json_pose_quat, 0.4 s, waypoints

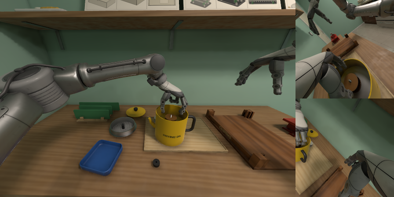R 409 -537 292, 0 0 -100, 100 0 0, 104, tips 9 -10 133, 25 112 135, 7 113 135, -11 113 131. L 507 -235 163, 0 0 -100, 26 97 0, 67, tips 12 -9 134, 25 -92 135, 6 -92 135, -11 -43 71. Base. Head -14 24. Camera 144 -26 410, 89 -22 -41, -24 -97 0
{"right": {"position": [0.409, -0.537, 0.292], "rotation": [0.001, -0.707, -0.707, 0.000], "gripper": 0.104, "thumb": [0.009, -0.010, 0.133], "index": [0.025, 0.112, 0.135], "middle": [0.007, 0.113, 0.135], "ring": [-0.011, 0.113, 0.131]}, "left": {"position": [0.507, -0.235, 0.163], "rotation": [0.001, 0.130, 0.992, 0.000], "gripper": 0.067, "thumb": [0.012, -0.009, 0.134], "index": [0.025, -0.092, 0.135], "middle": [0.006, -0.092, 0.135], "ring": [-0.011, -0.043, 0.071]}, "base": [0.000, 0.000, 0.000], "head": [-0.243, 0.419]}

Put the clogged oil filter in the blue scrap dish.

{"left": {"position": [0.507, -0.235, 0.130], "rotation": [0.002, 0.130, 0.992, 0.000], "gripper": 0.057, "thumb": [0.013, -0.014, 0.134], "index": [0.025, -0.086, 0.135], "middle": [0.006, -0.086, 0.135]}, "head": [-0.246, 0.421]}
